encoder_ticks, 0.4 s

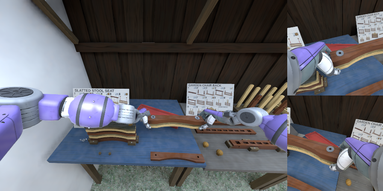R joints 57 73 -61 98 88 -36 26, 479 -296 1017, -1 46 -89, 100 1 0, 23, tips 15 21 124, 15 72 125, 6 45 63, -10 43 56. L joints 96 34 -110 109 36 -47 112, 476 -16 1017, 0 -45 -89, -100 -1 0, 22, tips 14 -22 124, 14 -73 125, 6 -45 63, -10 -43 55. Torso joints 533. Base. Head 2 33. Camera 101 3 1449, 84 3 -55, 4 -100 0
2699,2882,1349,3166,3045,1636,2341,23,15,21,124,15,72,125,6,45,63,-10,43,56,3144,2431,799,3291,2457,1517,3319,22,14,-22,124,14,-73,125,6,-45,63,-10,-43,55,533,0,0,2048,2071,2424

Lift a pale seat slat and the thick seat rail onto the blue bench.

2600,2809,1329,3017,3145,1745,2144,8,16,43,118,18,50,119,7,44,63,-10,42,56,2990,2359,794,3160,2294,1560,3381,6,17,-44,118,17,-50,119,7,-45,62,-10,-43,55,533,0,0,2048,2071,2424
